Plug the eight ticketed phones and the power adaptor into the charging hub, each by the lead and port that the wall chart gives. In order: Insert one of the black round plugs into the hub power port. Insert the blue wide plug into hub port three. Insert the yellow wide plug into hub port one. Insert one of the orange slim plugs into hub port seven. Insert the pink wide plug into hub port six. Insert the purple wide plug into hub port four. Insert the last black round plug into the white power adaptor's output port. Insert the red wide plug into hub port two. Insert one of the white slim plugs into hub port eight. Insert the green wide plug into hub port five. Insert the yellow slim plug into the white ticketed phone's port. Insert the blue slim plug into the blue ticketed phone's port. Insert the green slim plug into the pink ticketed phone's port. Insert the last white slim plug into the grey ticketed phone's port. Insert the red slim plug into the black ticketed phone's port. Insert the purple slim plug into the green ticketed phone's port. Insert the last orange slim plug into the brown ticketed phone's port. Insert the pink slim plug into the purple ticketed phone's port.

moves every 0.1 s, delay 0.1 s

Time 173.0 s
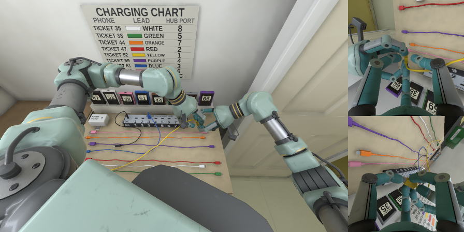C550 R527618334421562501438421501016t500484632i515508632m485507632e597597269 L523610334551586501425545451024t500520647i517490647m483490647e423560341 E527550

hold
Lt500495500i495503500m505503500
Lt500495500i495503500m505503500
Lt500495500i495503500m505503500
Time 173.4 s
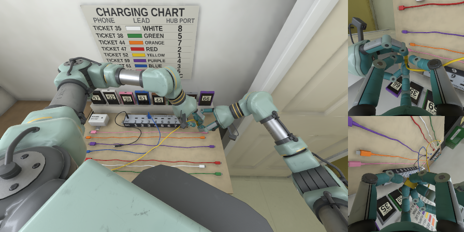C550 R527618334421562501438421501016t500484632i515508632m485507632e597597269 L523610334551586501425545451013t500515647i512493647m488493647e423560341 E527550

Lt500495500i495503500m505503500
Lt500495500i494503499m501500499
Lt500495500i494503499
Rt500501499i496499498m504499498 Lt500499500i498501499m503502499
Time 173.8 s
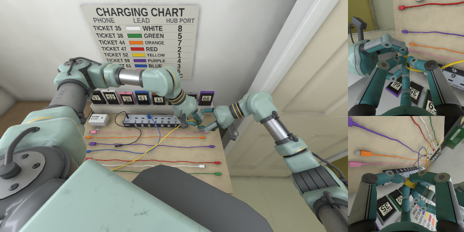C550 R527619334421562501438421500016t500484632i515507632m486507632e597597269 L523610334551586501425545451004t500509647i508495648m490494647e423560341 E527550

Lt500494497i492505495m510506496
Lt500493496i490507494m511507495
R500498499 Lt500492495i489507493m511507494
Rt500502499i495499498 Lt500491495i488507492m512507493
